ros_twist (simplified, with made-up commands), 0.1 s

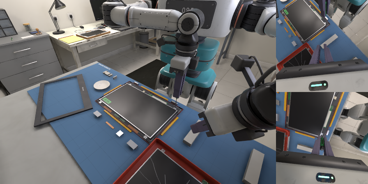R 354 88 98, 0 0 -100, -100 -6 0, 13. L 493 211 119, -30 -40 -87, -80 60 0, 16. Base. Camera 793 226 443, -63 -48 -61, -59 80 -2

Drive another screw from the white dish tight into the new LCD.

right_twist: {linear: {x: -0.001, y: 0.000, z: 0.005}, angular: {x: -0.01, y: 0.01, z: -2.08}}
right_gripper: {position: 0.000}
left_twist: {linear: {x: 0.000, y: 0.000, z: 0.000}, angular: {x: 0.00, y: 0.00, z: 0.00}}
left_gripper: {position: 0.016}
cmd_vel: {linear: {x: 0.000, y: 0.000}, angular: {z: 0.00}}
